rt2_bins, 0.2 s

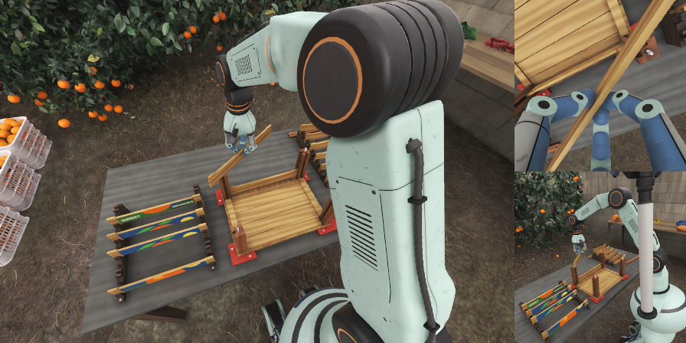R 496 87 249, -4 1 -100, 83 55 -3, 2, tips 0 -14 146, 6 4 145, -5 4 146. Base. Head -18 52. Camera 44 186 721, 59 -20 -79, -32 -95 0

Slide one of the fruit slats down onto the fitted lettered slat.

0 126 89 130 125 130 67 255 128 128 128 128 128 128 128 128 128 128 128 128 128 128
